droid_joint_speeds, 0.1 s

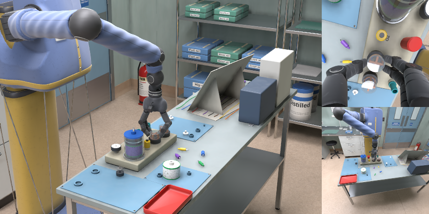R joints 103 22 -122 110 -61 3 -15, 677 -53 55, -1 -1 -100, -98 -19 1, 39, tips 0 -31 176, 15 29 178, -15 30 178. Torso joints 802. Base. Camera 1767 -1875 1052, -46 80 -38, 87 50 0

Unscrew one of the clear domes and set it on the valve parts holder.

[0.15, -0.08, -0.20, 0.03, 0.21, 0.09, -1.79, 0.84, 0.000, 0.000, 0.000, 0.000, 0.000, 0.000, 0.000, 0.000, 0.000, -0.004, 0.000, 0.000, 0.00]
